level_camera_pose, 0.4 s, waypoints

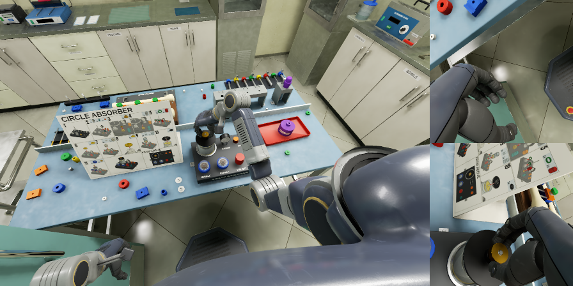R -40 579 429, 0 100 0, -95 0 32, 22, tips 14 28 124, 24 64 126, 6 65 125, -10 40 63, -21 39 57. L -278 644 -31, 15 88 -44, 28 -47 -84, 40, tips 15 -19 124, 21 -74 125, 4 -74 126, -12 -75 122, -27 -77 109. Base. Head -18 56. Camera 738, 0 83 55, 100 0 0
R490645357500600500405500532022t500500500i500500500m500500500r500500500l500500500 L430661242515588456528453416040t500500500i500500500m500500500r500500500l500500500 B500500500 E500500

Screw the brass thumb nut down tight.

R490645357500600500458500591007t503517495i498490497m500494498r500500496l500500497 Lt500501500i500501500
